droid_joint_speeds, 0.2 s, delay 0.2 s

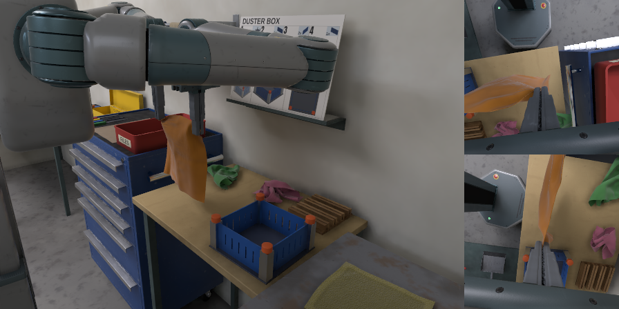R joints 85 22 -81 130 90 -98 11, 414 -36 1151, 1 1 -100, 99 12 1, 2. L joints 102 43 -100 143 -87 82 105, 390 171 1154, 1 -1 -100, -11 99 -1, 2. Torso joints 878. Base. Camera -32 -847 1428, 54 77 -36, 82 -57 1

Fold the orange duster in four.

[0.01, 0.00, -0.01, 0.00, 0.00, 0.01, 0.00, 0.97, 0.00, 0.00, 0.00, 0.00, 0.00, 0.00, 0.00, 1.00, -0.001, 0.000, 0.000, 0.00]
